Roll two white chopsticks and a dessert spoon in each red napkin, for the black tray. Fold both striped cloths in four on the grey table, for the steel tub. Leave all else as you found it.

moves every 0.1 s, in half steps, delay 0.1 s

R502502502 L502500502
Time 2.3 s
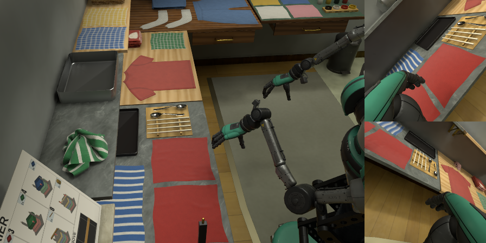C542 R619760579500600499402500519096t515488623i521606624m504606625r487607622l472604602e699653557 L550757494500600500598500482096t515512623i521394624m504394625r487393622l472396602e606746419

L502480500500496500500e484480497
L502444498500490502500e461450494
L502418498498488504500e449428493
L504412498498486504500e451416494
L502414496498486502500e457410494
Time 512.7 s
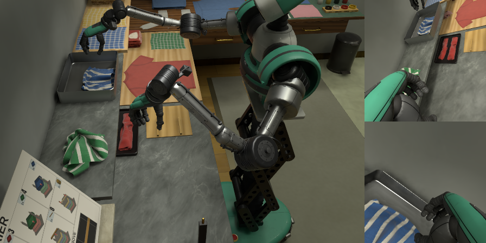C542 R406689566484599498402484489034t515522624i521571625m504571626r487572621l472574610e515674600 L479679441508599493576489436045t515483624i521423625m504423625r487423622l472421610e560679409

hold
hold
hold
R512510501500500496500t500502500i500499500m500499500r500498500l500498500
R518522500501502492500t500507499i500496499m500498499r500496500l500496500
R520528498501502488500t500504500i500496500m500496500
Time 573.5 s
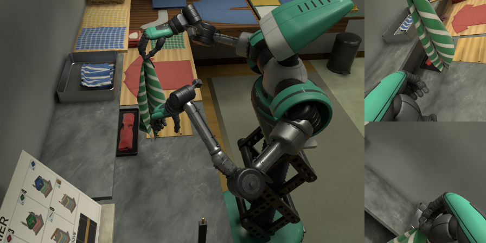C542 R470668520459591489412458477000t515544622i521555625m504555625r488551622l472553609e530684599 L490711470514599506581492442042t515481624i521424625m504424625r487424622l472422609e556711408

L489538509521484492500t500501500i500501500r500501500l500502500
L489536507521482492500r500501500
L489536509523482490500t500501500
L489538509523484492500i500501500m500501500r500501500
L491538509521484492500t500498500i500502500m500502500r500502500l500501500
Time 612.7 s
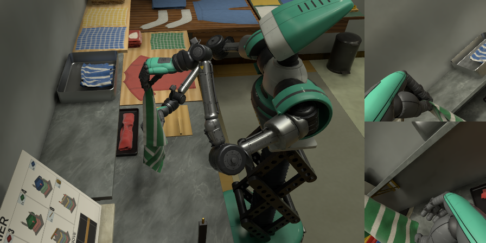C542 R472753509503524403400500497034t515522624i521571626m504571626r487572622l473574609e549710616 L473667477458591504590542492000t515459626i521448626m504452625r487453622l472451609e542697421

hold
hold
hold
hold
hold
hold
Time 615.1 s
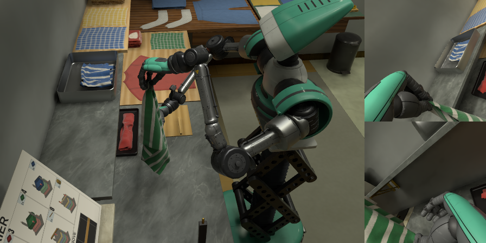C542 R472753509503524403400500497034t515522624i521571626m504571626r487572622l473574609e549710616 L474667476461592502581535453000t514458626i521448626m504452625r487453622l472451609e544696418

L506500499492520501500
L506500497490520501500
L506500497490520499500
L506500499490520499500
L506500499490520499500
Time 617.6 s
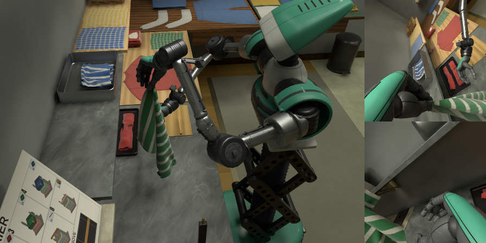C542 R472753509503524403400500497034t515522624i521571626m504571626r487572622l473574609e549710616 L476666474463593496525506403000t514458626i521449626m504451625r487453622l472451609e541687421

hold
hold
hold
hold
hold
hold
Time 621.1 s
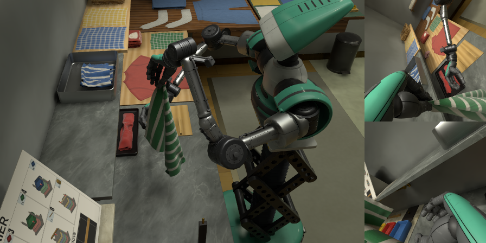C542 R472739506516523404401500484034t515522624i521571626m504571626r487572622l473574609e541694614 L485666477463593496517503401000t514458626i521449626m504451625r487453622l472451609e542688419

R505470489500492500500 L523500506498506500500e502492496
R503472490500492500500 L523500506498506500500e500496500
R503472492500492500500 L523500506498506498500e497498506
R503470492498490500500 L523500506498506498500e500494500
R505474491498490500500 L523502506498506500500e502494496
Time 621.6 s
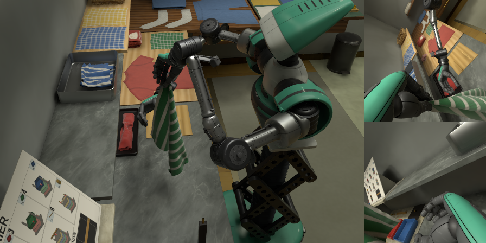C542 R472732503522524405403500477034t515522624i521571626m504571626r487572622l473574609e539687612 L489666478463593496512501401000t514458626i521449626m504451625r487453622l472451609e543687417

R505472489500492500500 L522502504498504500500e503494494
R505470489500492500500 L523500506500504500500e502494498
R503472492500492500500 L523500506500506500500
R503474492500492500500 L521502506498506498500
R504484496 L514502503
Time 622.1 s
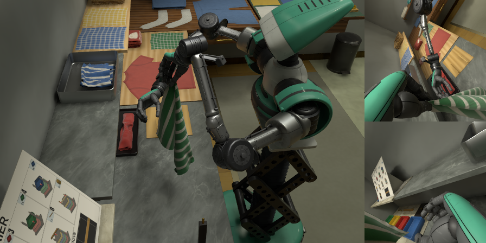C542 R472723501530523408405500469034t515522624i521571626m504571626r487572622l473574609e537677608 L495666479463593497507499400000t514458626i521449626m504451625r487453622l472451609e545685415

R504496500
hold
hold
hold
hold
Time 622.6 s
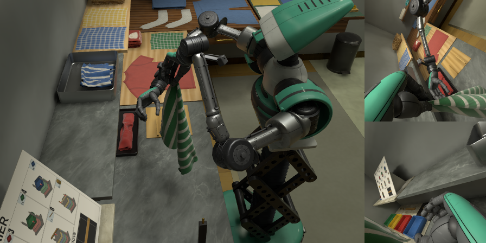C542 R472722501532523408405500468034t515522624i521571626m504571626r487572622l473574609e537677608 L496666479464593496506498400000t514458626i521449626m504451626r487453622l472451609e544685415

hold
hold
hold
hold
hold
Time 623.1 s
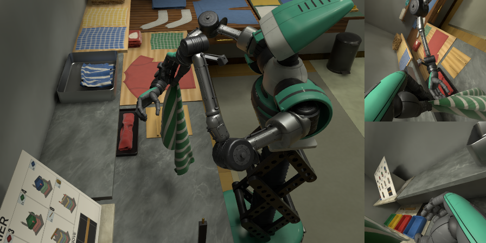C542 R472722501532523408405500468034t515522624i521571626m504571626r487572622l473574609e537677608 L496666479464593496506498400000t514458626i521449626m504451626r487453622l472451609e544685415

hold
hold
hold
hold
hold
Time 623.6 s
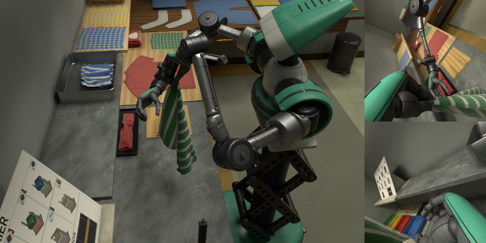C542 R472722501532523408405500468034t515522624i521571626m504571626r487572622l473574609e537677608 L496666479464593496506498400000t514458626i521449626m504451626r487453622l472451609e544685415

hold
hold
hold
hold
hold
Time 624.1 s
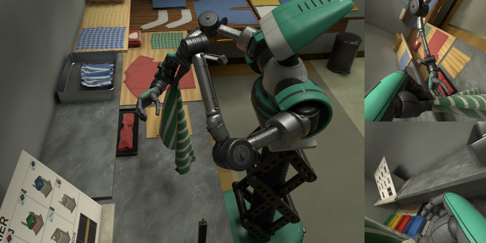C542 R472722501532523408405500468034t515522624i521571626m504571626r487572622l473574609e537677608 L496666479464593496506498400000t514458626i521449626m504451626r487453622l472451609e544685415

hold
hold
hold
hold
hold
hold
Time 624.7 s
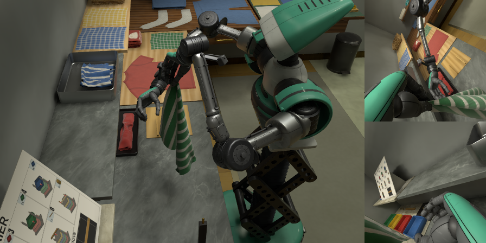C542 R472722501532523408405500468034t515522624i521571626m504571626r487572622l473574609e537677608 L496666479464593496506498400000t514458626i521449626m504451626r487453622l472451609e544685415

hold
hold
hold
hold
hold
hold
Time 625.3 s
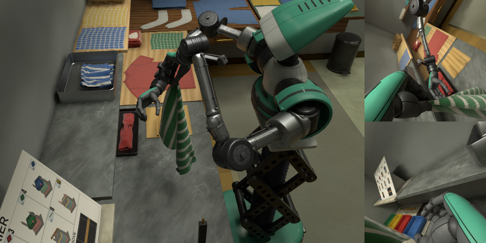C542 R472722501532523408405500468034t515522624i521571626m504571626r487572622l473574609e537677608 L496666479464593496506498400000t514458626i521449626m504451626r487453622l472451609e544685415

hold
hold
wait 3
R506502501e489528489
Re496548500
Re496548498
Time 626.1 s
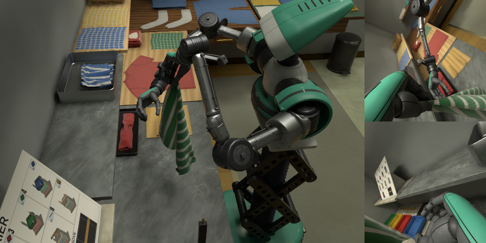C542 R472722500532523408405500467034t515522624i521571626m504571626r487572622l473574609e537678609 L496666479464593496506498400000t514458626i521449626m504451626r487453622l472451609e544685415

Re495542494
Re495540492 L504500502
R502502502e495542490
Re495544488
R504502502e495540488 L504500500500500502500
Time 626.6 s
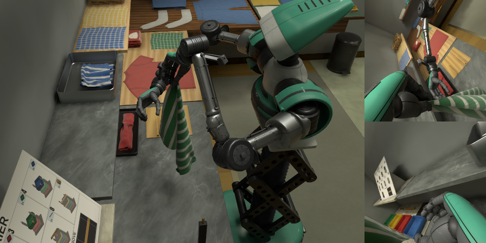C542 R472722501532523408405500468034t515522624i521571626m504571626r487572622l473574609e540689613 L496666479464593496506498400000t514458626i521449626m504451626r487453622l472451609e544685415

Re495538486
Re495542484
L504500502
R504504502
hold
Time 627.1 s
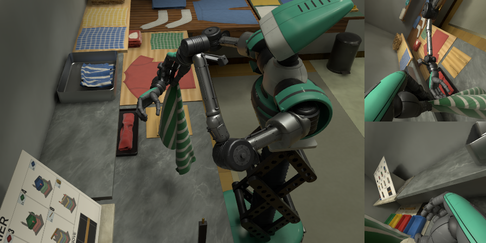C542 R472722501532522408405500468034t515522624i521571626m504571626r487572622l473574609e542698613 L496666480463593496506498400000t514458626i521449626m504451626r487453622l472451609e544685415

hold
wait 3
R502496500498500502500
R500490498496504504500
R497482494493508507500
R497476494489512509500e493516487
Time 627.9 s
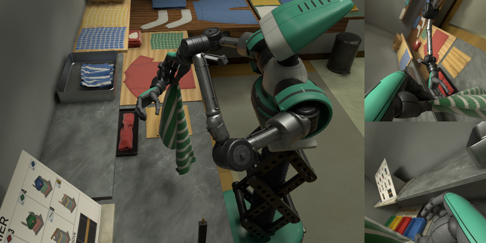C542 R472721500529521407405498469034t515522624i521571626m504571626r487572622l473574609e542698614 L496666480463593496506498400000t514458626i521449626m504451626r487453622l472451609e544685415

R493474495487516509500e493518487
R490474497487520511500e495522486
R490480499491524509500e497526486
R492488503496524504500e499524488
R496502504504522500500
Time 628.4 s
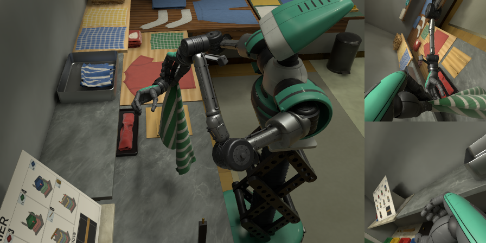C542 R468714499511514402402487487034t515522624i521571626m504571626r487572622l473574609e544703614 L496666480463593496506498400000t514458626i521449626m504451626r487453622l472451609e544685415

R504512502508518497500
R516520499513512493500e499518492
R528526495515504491500e499518492
R539530492517496488500e499514494
R545526490517492490500e497506494
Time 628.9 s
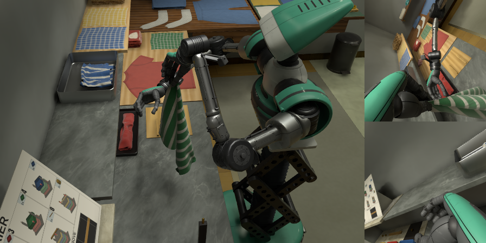C542 R470718499502524403400494497034t515522624i521571626m504571626r487572622l473574609e547710615 L496667479463593496506498400000t514458626i521449626m504451626r487453622l472451609e544685415

R545520490515490493500e495502492
R541516490512488495500e493502493
R533512493508490497500e491502491
R522506496
hold
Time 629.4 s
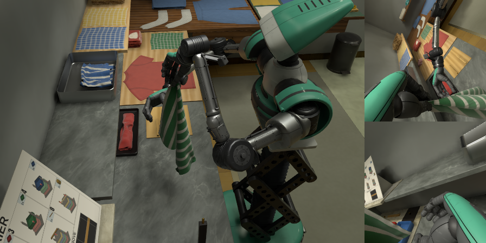C542 R479723498511534407401500488034t515522624i521571626m504571626r487572622l473574609e550712616 L496666479463593496506498400000t514458626i521449626m504451626r487453622l472451609e544685415

hold
R506502495
R509504487
R512504477500500498500
R511504471
R509502471
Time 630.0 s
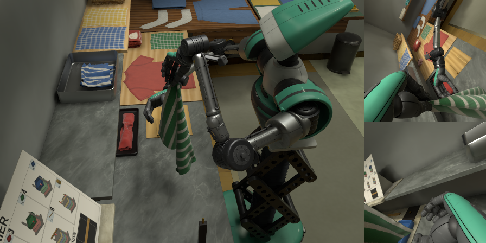C542 R479723496512534407401500488034t515522624i521571626m504571626r487572622l473574609e549714615 L496666480463593496506498400000t514458626i521449626m504451626r487453622l472451609e544685415

R512504473
R512504473
R514504473
R512504473t500501500i500499500m500499500r500499500l500499500
R510508475
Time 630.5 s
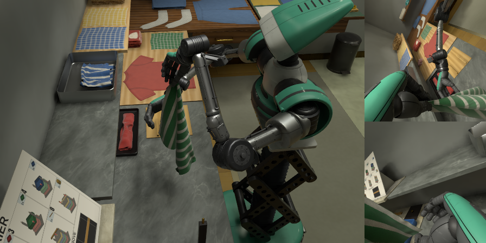C542 R481723489512534407401500488034t515522624i521571626m504571626r487572622l473574609e547719609 L496666480463593496506498400000t514458626i521449626m504451626r487453622l472451609e544685415

R508508479
R508508481t500501500i500499500r500499500l500499500
R508508481m500499500r500499500l500499500
R508510479502500500500t501505499i500497499m500498499r500499500
R508508479t500502500i500498500m500498500r500498500l500498500
